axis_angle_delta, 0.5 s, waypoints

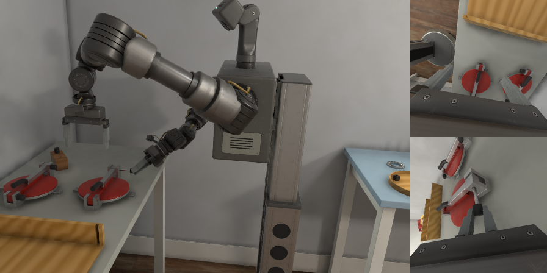R 466 -90 50, 70 44 -55, 1 -78 -62, 20. L 522 219 272, 1 0 -100, 100 0 1, 110. Base. Camera 48 1264 688, 10 -94 -33, -99 -11 4

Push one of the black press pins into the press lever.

right position: 2.5 0.1 0.1; rotation: -0.68 0.73 0.02 0.5; gripper: 0.0
left position: 0.0 0.0 0.0
base: 0.0 0.0 0.0
